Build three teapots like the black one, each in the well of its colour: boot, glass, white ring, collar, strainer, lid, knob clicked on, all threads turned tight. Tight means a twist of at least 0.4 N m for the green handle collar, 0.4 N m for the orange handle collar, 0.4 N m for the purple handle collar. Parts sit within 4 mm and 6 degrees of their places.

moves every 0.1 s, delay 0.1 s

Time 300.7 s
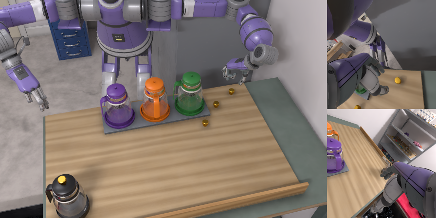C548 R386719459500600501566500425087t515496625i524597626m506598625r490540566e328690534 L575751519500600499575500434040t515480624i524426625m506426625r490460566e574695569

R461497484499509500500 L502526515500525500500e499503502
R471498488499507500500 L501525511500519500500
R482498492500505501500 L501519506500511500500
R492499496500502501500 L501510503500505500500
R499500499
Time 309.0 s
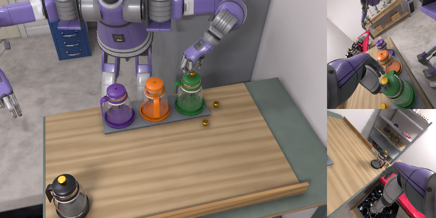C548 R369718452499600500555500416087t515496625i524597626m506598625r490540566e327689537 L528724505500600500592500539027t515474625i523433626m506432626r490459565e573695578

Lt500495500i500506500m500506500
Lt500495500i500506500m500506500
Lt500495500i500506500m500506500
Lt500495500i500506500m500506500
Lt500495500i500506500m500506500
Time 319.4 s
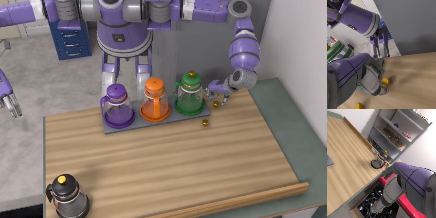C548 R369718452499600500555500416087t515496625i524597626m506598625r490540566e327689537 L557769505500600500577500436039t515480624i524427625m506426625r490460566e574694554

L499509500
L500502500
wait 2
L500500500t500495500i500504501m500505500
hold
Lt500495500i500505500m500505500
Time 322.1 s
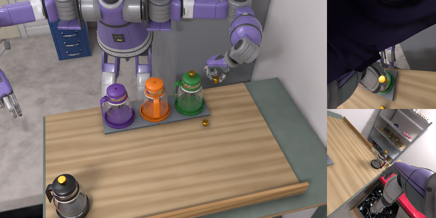C548 R369718452499600500555500416087t515496625i524597626m506598625r490540566e327689537 L551733505501600500581499441019t515471624i524438625m507437625r490458557e574691558

L465463495501489500500
L458472494500486500500
L453482493500484501500
L450492493500482501500
L449499493500481501500
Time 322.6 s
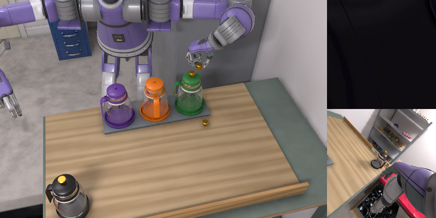C548 R369718452499600500555500416087t515496625i524597626m506598625r490540566e327689537 L534716502501600500591499458019t515471624i524438625m507437625r489457556e574689553

L447503492500481501500
L448505492500482501500
Re499500500 L449506492500483501500e496496483
L452508493500485501500e495496479
L461512495499489501500e496498482
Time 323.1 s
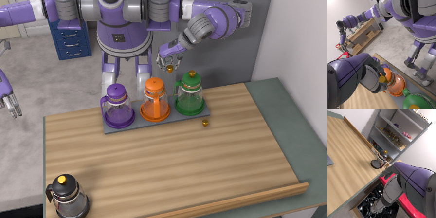C548 R369718452499600500555501416087t515496625i524597626m506598625r490540566e327689537 L503716498501600501600499494019t515471624i524438625m507437625r489457556e573689545

L475518496499493501500e498501489
L487516498
hold
L499502500
hold
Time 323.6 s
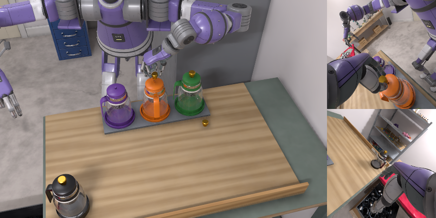C548 R369718452499600500555500416087t515496625i524597626m506598625r490540566e327689537 L491722496501600500600499505019t515471624i524438625m507437625r489457556e571689539

hold
L500505500499500501500
L499509500
L499509499
L500506499
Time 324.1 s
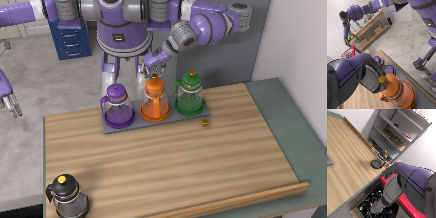C548 R369718452499600500555500416087t515496625i524597626m506598625r490540566e327689537 L490724496499600499600501505019t515471624i524438625m507437625r489457556e571689540

L500505500
L500505500
L500505500
L500504500
hold
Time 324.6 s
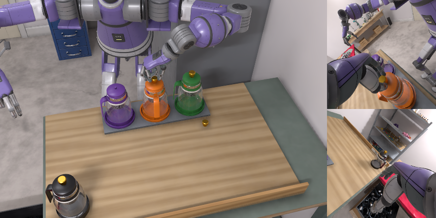C548 R369718452499600500555500416087t515496625i524597626m506598625r490540566e327689537 L490728496499600499600501505019t515471624i524438625m507437625r489457556e571690540

L500501500
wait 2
Lt501494499i500503499m500503499
Lt499500500i500501500m500501500
Lt500501500i500499500m500499500
Lt500501500i500498500m500498500
Lt500502500i500497500m500497500
Lt500502500i500497500m500497500
Lt500503500i500496500m500496500r500500501
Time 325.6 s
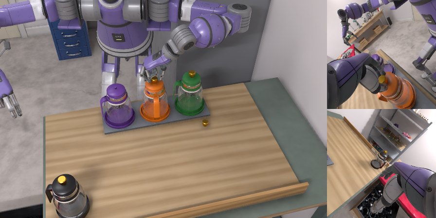C548 R369718452499600500555500416087t515496625i524597626m506598625r490540566e327689537 L490728496500600499600500505025t515474625i524435625m507434625r489457556e571690540

Lt500501500r500501505
hold
Lr500501505
L500496500r501501505
L501488500501499500500r501501504
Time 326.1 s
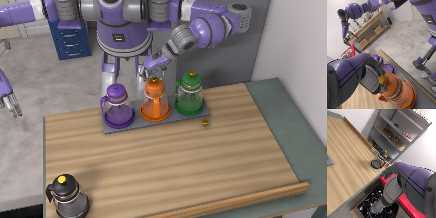C548 R369718452499600500555500416087t515496625i524597626m506598625r490540566e327689537 L490728496500600499600500505029t515476625i524432625m507431625r489458562e571690540

L501486499i499499500r500501503
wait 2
L500500500
hold
Lt500494500i500505500m500505500
hold
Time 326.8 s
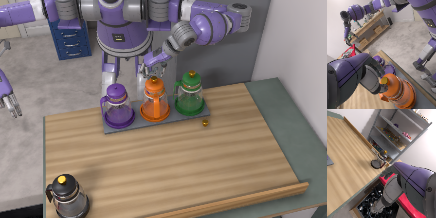C548 R369718452499600500555500416087t515496625i524597626m506598625r490540566e327689537 L491724496500600500600500506029t515475625i523431626m507431625r490460566e571689540

Lt500494500i500506500m500506500
Lt500495500i500506500m500506500
Lt500495500i500506500m500506500
Lt500495500i500506500m500506500
Lt500495500i500506500m500506500
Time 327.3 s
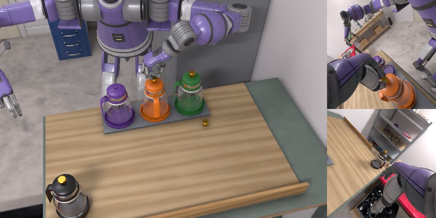C548 R369718452499600500555500416087t515496625i524597626m506598625r490540566e327689537 L491724496500600500600500506010t515466625i523441626m507441626r490460566e571689540

Lt500495500i500506500m500506500
Lt500495500i500506500m500506500
Lt500494500
L500502500t501486495i498508497m499507496
L500505501500501499500t502477490i497512495m498511494r500500498
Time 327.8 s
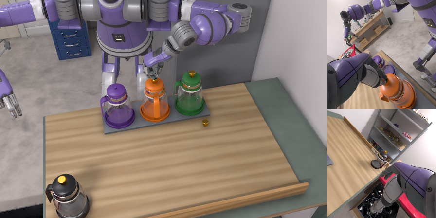C548 R369718452499600500555500416087t515496625i524597626m506598625r490540566e327689537 L491724496499600500600500506000t515459625i524449626m507449626r490460566e571689540

L500508501t504467482i496516491m498516490r500500497
L499511500t509452465i493525485m498524483
L500513500t509454466m499522484r500500497
L501516499r500500497
L502518500t507465477i495517491m499517489
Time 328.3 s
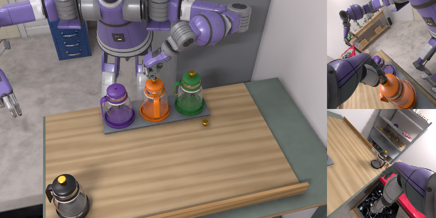C548 R369718452499600500555500416087t515496625i524597626m506598625r490540566e327689537 L490725496499600499600501505000t514452622i523454624m505453624r490460562e571689540

Lt505471483i496513493m499513491r500499497
L501501498500500500500t505474485i496511494m499512492
Lt505472484i496512494m499513492r500499499
L500502499t505469481i494515492m499515490
Lt505469480m498516490r500499500
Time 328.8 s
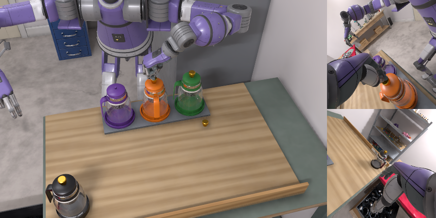C548 R369718452499600500555501416087t515496625i524597626m506598625r490540566e327689537 L490725496499600499600501506000t516451622i525454624m506452624r490458558e571690540

Lt505468479m498516489
Lt506466477i494517491m498518488r500499499
L502501500501500499500t505471482i495514492m498515490r500499498
L502499501501501499500t503478487i497510495m498511493r500499498
L502499501t501484491i499508497m498508496r500499498
Lt500491494i499503499m497505498r500499498
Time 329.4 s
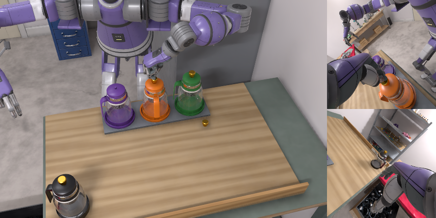C548 R369718452499600500555500416087t515496625i524597626m506598625r490540566e327689537 L491724496500600500600500505000t516451622i525453624m507452624r490457556e571690540

Lt499495496i498501500m499503499r500499498
Lt499506501i499497501m502496502r500499498
Lt499509503i501497501m501495503
Lt498513504i502495502m500493503r500501501
Lt497522504i503486503m500484503r500503506
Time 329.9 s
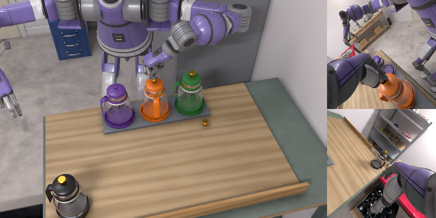C548 R369718452499600500555500416087t515496625i524597626m506598625r490540566e327689537 L491724496500600500600500505000t516448619i525451625m505453624r490456554e571690540

Lt497529504i502480503m500479503r500503510
Lt497525503i501482501m500480502r500501506
Li499490499m501487500r500501506
Lt501503501i498496499m501494500
Li498499499m501499499
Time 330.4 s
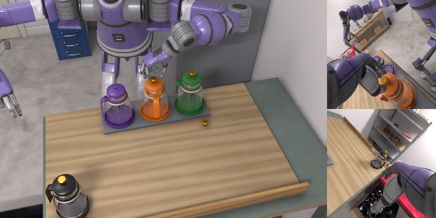C548 R369718452499600500555500416087t515496625i524597626m506598625r490540566e327689537 L491724496500600500600500505031t513477623i528430627m505430626r490459563e571689540

L500501500
L499507500i499501499m500501500
L499512500m500501500
L500509500500499499500t501499500i499500500
L500504500i499500500
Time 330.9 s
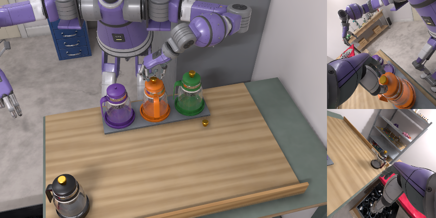C548 R369718452499600500555500416087t515496625i524597626m506598625r490540566e327689537 L490727496500600500600500505032t514477624i525430626m506429626r490460566e571690540

L500501500500500500500t501499501m501501500
L500500500
hold
Lt500498500i500504500m500503500
Lt500494500i500507500m500506500
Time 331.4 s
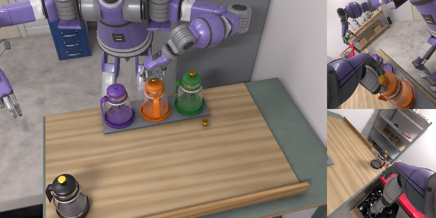C548 R369718452499600500555500416087t515496625i524597626m506598625r490540566e327689537 L491728496501600500600499505030t515476625i524430626m506431626r490460566e571690540

Li500507500
Lt500495500i499507500m500506500
Lt500498499i499503499m500502499
Lt501493498i499504498m500503498r500500499
L500500500t501489497i499504498m500503498r500500497
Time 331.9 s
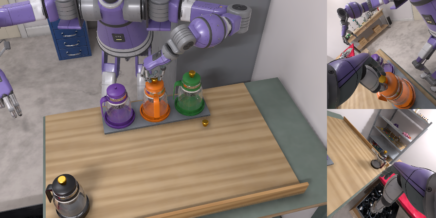C548 R369718452499600500555500416087t515496625i524597626m506598625r490540566e327689537 L491728496501600500600499505021t515473625i524438626m506436626r490460566e571690540

L500497500
L500494500i499505499m500504499r500500497
L500495500500500501500r500500497
Lt501491498
Lr500499497
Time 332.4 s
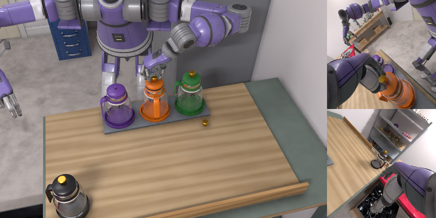C548 R369718452499600500555500416087t515496625i524597626m506598625r490540566e327689537 L490726496500600500600500505019t515471624i524437626m507436625r490460561e571690540

hold
Lr500499497
L500502500
L500504500
L500505500r500499498
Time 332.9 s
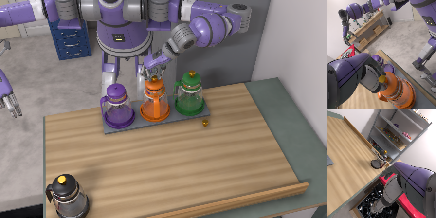C548 R369718452499600500555500416087t515496625i524597626m506598625r490540566e327689537 L491727496500600500600500505019t515471624i524437626m507436625r490459557e571690540

L500504500
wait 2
Lt500493498i500504499m499503499r500499500
Lt500497500i500502500m500501500
Lt500501500i500499500m500499500r500501500
Lt500501500r500501500
Lt500502500i500498500m500498500
Lt500502500i500497500m500497500
Lt500505500i500494500m500495500r500500501
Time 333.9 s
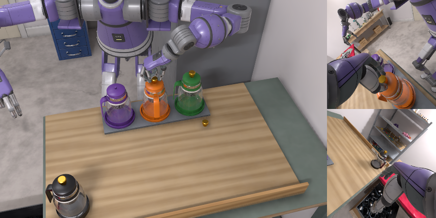C548 R369718452499600500555500416087t515496625i524597626m506598625r490540566e327689537 L491728496500600500600500505023t515473625i524436626m506435626r490458556e571690540

Lt500507500i500491500m500492500r500501505
Lr500501506
Lr500501506
Lr500501505
Lr500501504
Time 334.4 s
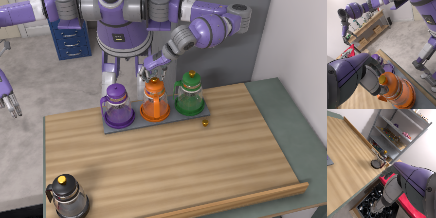C548 R369718452499600500555500416087t515496625i524597626m506598625r490540566e327689537 L491728496500600500600500505039t514480625i524426626m507426626r490459562e571690540

L500499500t501500500
L500491500r500500501
L501481499
L509474497
L519474494
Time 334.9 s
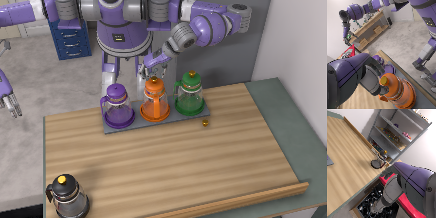C548 R369718452499600500555500416087t515496625i524597626m506598625r490540566e327689537 L491724496500600500600500505040t515481625i524426626m507426626r490460566e571690540

L530491490
L537514487500499499500
L538528487
L537532488500499500500
L536533489500499500500
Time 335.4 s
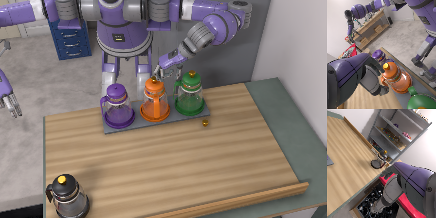C548 R369718452499600500555500416087t515496625i524597626m506598625r490540566e327689537 L507724491500600500600500506040t515481625i524426626m507426626r490460566e573690547

L535533488
L535533488499499499500
L535533488499498499500
L536534488
L535533489
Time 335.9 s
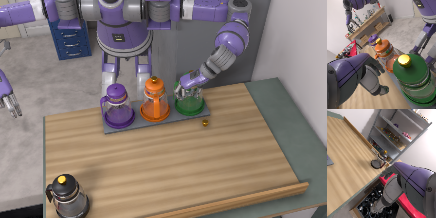C548 R369718452499600500555500416087t515496625i524597626m506598625r490540566e327689537 L526742484500600500600500508040t515481625i524426626m507426626r490460566e574692552

L531533489
L527532491500499500500
L518528494
L510524497
L503514499
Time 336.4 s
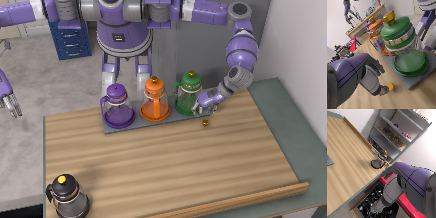C548 R369718452499600500555500416087t515496625i524597626m506598625r490540566e327689537 L542760479499600500600501510040t515481625i524426626m507426626r490460566e573695548

L501504499
L500500500500500499500
hold
hold
L500510500
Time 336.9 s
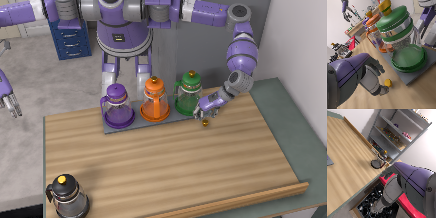C548 R369718452499600500555500416087t515496625i524597626m506598625r490540566e327689537 L543763479500600500600500510040t515481625i524426626m507426626r490460566e573696547

L500521501
L500521500500499501500
L500517500
L500509500
hold
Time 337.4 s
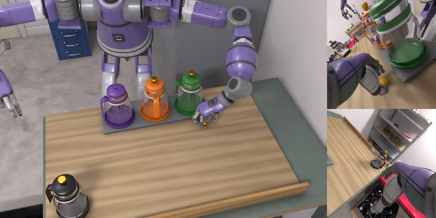C548 R369718452499600500555500416087t515496625i524597626m506598625r490540566e327689537 L543772479499600500599501510040t515481625i524426626m507426626r490460566e572698545

hold
Lt500496500i500505500m500504500
Lt500494500i500508500m500506500
Lm500506500
Lt500495500i500508500m500506500
Lt500495500i500508500m500506500
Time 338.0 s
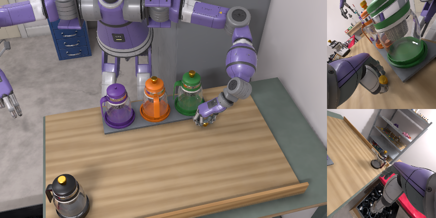C548 R369718452499600500555500416087t515496625i524597626m506598625r490540566e327689537 L543772479500600500599500510029t515476625i524433626m506431626r490460566e572698545

Lt500495500i500508500m500506500
Lt500499500i499503499m500506500
Lt500496499i499505499m500502499
Lt501491498i499506498m500502498r500500499
Lt501486496i499507497m500504497r500500497
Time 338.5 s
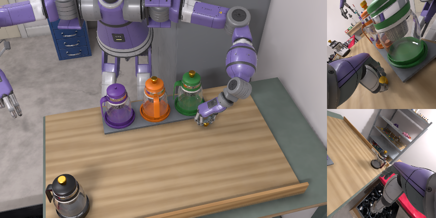C548 R369718452499600500555500416087t515496625i524597626m506598625r490540566e327689537 L543772479500600500599500510021t515474625i524439626m507438626r490460566e572698545

L500498500t501485496i499507497
L499489500r500500497
L499478500t502488497i498508498m499505498r500500497
L497466501m499506498
L494456501r500499497
